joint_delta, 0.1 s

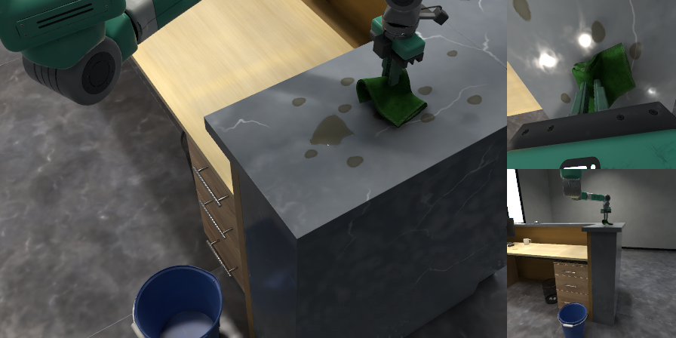R joints -26 92 94 76 87 87 130, 585 -115 1136, 0 0 -100, 0 -100 0, 11. Torso joints 293. Base. Camera -94 -828 2026, 28 56 -78, 87 -49 -4

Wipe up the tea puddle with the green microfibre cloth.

R501501500496500500502494 B456499499
